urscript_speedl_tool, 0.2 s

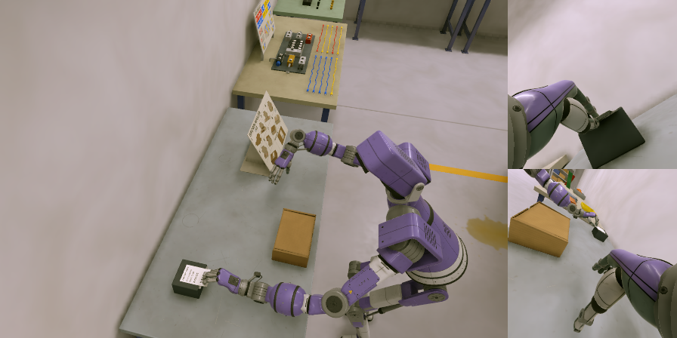R 164 1315 1266, -11 98 -15, -60 -19 -77, 96, tips 16 -12 123, 21 104 125, 4 106 125, -13 107 121. L -157 1340 723, -85 49 20, 48 87 -11, 0, tips 15 -40 124, 21 -52 125, 4 -53 125, -12 -51 122. Base. Camera 2202, 1 71 71, 100 -2 0

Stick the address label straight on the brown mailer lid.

speedl(in_tool([0.000, 0.000, 0.000, 0.00, 0.00, 0.00]), a=5) # right
rq_move(0) # right
set_thumb([0.000, 0.000, 0.000]) # right
set_index([0.000, 0.000, 0.000]) # right
set_middle([0.000, 0.000, 0.000]) # right
set_ring([0.000, 0.000, 0.000]) # right
speedl(in_tool([0.001, -0.036, -0.036, 0.00, 0.00, 0.00]), a=5) # left
rq_move(255) # left
set_thumb([0.000, 0.000, 0.000]) # left
set_index([0.000, 0.000, 0.000]) # left
set_middle([0.000, 0.000, 0.000]) # left
set_ring([0.000, 0.000, 0.000]) # left
set_base([0.002, -0.001, 0.00])
